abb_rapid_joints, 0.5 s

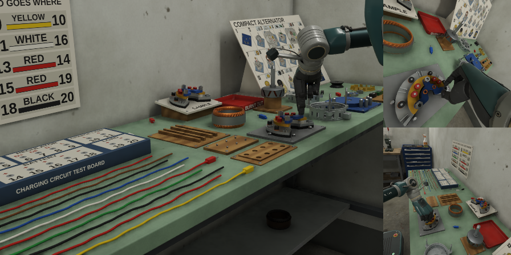R joints 33 67 -51 117 28 -92 99, 467 -342 58, 0 0 -100, 58 -81 0, 4, tips 14 32 124, 16 59 126, 7 45 63, -10 42 56, -22 42 51. Torso joints 765. Base. Camera -178 815 368, 66 -71 -27, -74 -67 -4
MoveAbsJ [32.7,66.5,-51.0,117.3,28.5,-91.9,99.5], vmax, fine, tool0;
g_MoveTo 4.5;
Set_thumb [13.7,32.3,124.4];
Set_index [15.8,58.9,125.6];
Set_middle [6.9,44.6,63.0];
Set_ring [-10.0,42.3,56.1];
Set_little [-22.0,42.1,50.9];
Set_torso [764.7];
Set_base [0.0,0.0,0.0];

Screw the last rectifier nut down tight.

MoveAbsJ [29.0,82.8,-52.8,116.5,42.9,-45.8,52.6], vmax, fine, tool0;
g_MoveTo 8.8;
Set_thumb [14.0,29.1,124.2];
Set_index [15.7,63.3,125.4];
Set_middle [6.9,44.6,65.0];
Set_ring [-10.0,41.3,58.1];
Set_little [-22.0,41.1,51.9];
Set_base [0.1,0.0,0.0];
